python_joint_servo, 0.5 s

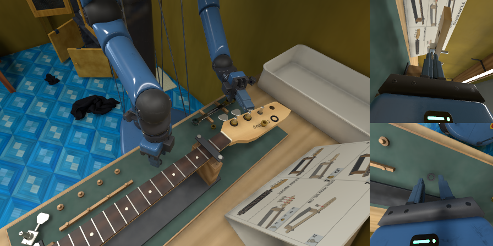R joints 12 1 84 0 -86 -39, 432 -288 47, 0 0 -100, -46 89 0, 35. L joints -24 -6 63 -4 32 -87, 507 18 124, 90 -44 -1, 1 0 100, 4. Torso joints 830. Base. Camera 697 -456 605, -44 44 -78, 66 75 6
right.servo_j([0.203, 0.025, 1.467, 0.001, -1.493, -0.677])
right.gripper.move(0.035)
left.servo_j([-0.417, -0.101, 1.099, -0.064, 0.567, -1.517])
left.gripper.move(0.004)
torso.move(0.830)
base.move(0.000, 0.000, 0.000)

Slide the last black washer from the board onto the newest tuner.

right.servo_j([0.203, 0.039, 1.373, 0.001, -1.411, -0.678])
left.servo_j([-0.418, -0.100, 1.098, -0.063, 0.570, -1.518])
left.gripper.move(0.000)
